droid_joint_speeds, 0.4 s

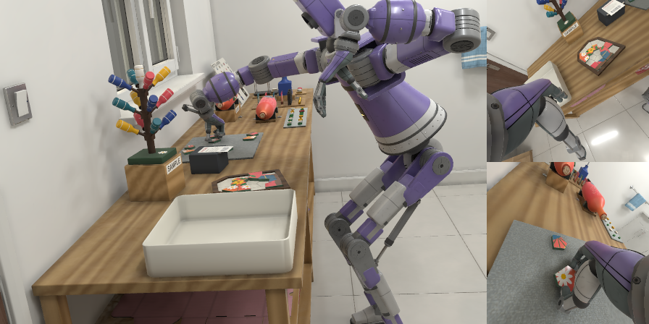R joints 117 49 -108 49 79 -92 136, 532 -512 10, 6 7 -100, -68 -72 -9, 25, tips 16 19 107, 17 73 108, 6 43 74, -10 40 66. L joints 101 134 -43 134 116 -80 -4, 231 412 285, -27 18 -94, -94 16 30, 96, tips 15 12 123, 21 -106 124, 4 -106 125, -12 -107 122. Torso joints 319. Base. Camera 669 1820 560, -10 -96 -27, -99 14 -11

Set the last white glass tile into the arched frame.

[0.00, 0.00, 0.00, 0.00, 0.00, 0.00, 0.00, 0.90, 0.000, 0.021, -0.003, 0.002, -0.019, -0.006, 0.000, -0.001, -0.011, 0.000, 0.000, -0.012, 0.00, 0.00, 0.00, 0.00, 0.00, 0.00, 0.00, 0.00, 0.000, 0.000, 0.000, 0.000, 0.000, 0.000, 0.000, 0.000, 0.000, 0.000, 0.000, 0.000, 0.000, 0.000, 0.000, 0.000]
